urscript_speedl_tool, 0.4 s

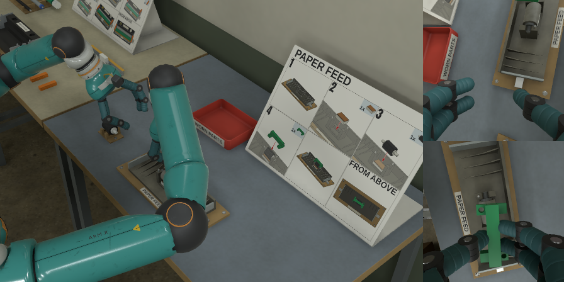R -84 835 955, 1 99 17, 85 -10 51, 7, tips 0 -12 143, 12 12 145, -12 12 146. L -189 821 1099, 55 83 -2, -59 37 -72, 43, tips 0 31 145, 12 -29 147, -12 -29 147. Base. Camera 957, 0 63 77, 100 -1 0

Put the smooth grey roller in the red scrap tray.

speedl(in_tool([-0.144, 0.014, -0.046, -0.43, 0.07, 0.50]), a=5) # right
rq_move(255) # right
set_thumb([0.000, 0.000, 0.000]) # right
set_index([0.000, 0.000, 0.000]) # right
set_middle([0.000, 0.000, 0.000]) # right
speedl(in_tool([0.000, 0.000, 0.000, 0.00, 0.00, 0.00]), a=5) # left
rq_move(167) # left
set_thumb([0.000, 0.000, 0.000]) # left
set_index([0.000, 0.000, 0.000]) # left
set_middle([0.000, 0.000, 0.000]) # left
set_base([0.000, 0.000, 0.000])
